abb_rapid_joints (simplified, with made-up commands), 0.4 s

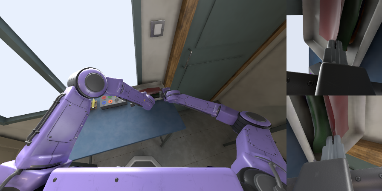R joints 66 47 92 99 -138 -53 -14, 632 -151 43, 72 18 -67, 65 17 74, 2. L joints 110 -11 36 88 -100 -64 58, 591 13 42, 72 18 -67, -65 -16 -74, 2. Torso joints 743. Base. Head 0 52. Camera 125 0 652, 62 0 -79, 0 -100 0
T_ROB_R: MoveAbsJ [65.5,46.5,91.7,99.1,-138.1,-53.1,-13.5], v10, fine, tool0;
T_ROB_R: g_MoveTo 1.8;
T_ROB_L: MoveAbsJ [110.5,-10.9,35.6,87.9,-100.4,-64.0,58.4], v10, fine, tool0;
T_ROB_L: g_MoveTo 1.9;
Set_torso [743.0];
Set_base [0.0,0.0,0.0];
Set_head [0.0,52.0];

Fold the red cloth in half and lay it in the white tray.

T_ROB_R: MoveAbsJ [65.6,46.7,91.7,99.4,-138.0,-53.2,-13.5], v10, fine, tool0;
T_ROB_R: g_MoveTo 14.8;
T_ROB_L: MoveAbsJ [110.6,-10.9,35.6,88.1,-100.3,-64.0,58.5], v10, fine, tool0;
T_ROB_L: g_MoveTo 14.9;
Set_head [-0.2,52.1];
